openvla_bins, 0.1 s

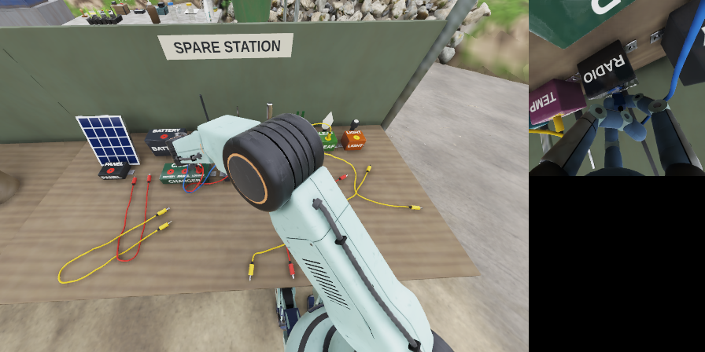R -224 -146 726, -1 -30 96, -56 -79 -25, 21, tips 0 28 101, 5 16 145, -7 -8 140. Base. Head -3 54. Camera 582, 0 -58 -81

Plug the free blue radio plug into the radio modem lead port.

128 126 124 128 128 128 11 128 128 128 128 128 128 128 128 128 128 128 128 128 128
